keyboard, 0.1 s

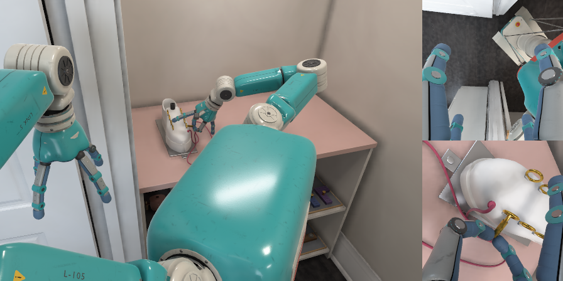R -34 689 1084, -50 85 14, -17 -26 95, 2, tips 0 -6 112, 86 0 116, 0 9 112, -86 0 116. L -225 408 440, 1 100 0, 39 0 92, 126, tips 0 73 123, 73 0 123, 0 -73 123, -73 0 123. Base. Camera 761, 3 57 82, 100 -5 0

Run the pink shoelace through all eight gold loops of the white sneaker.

R> a4 r2 s2 x2
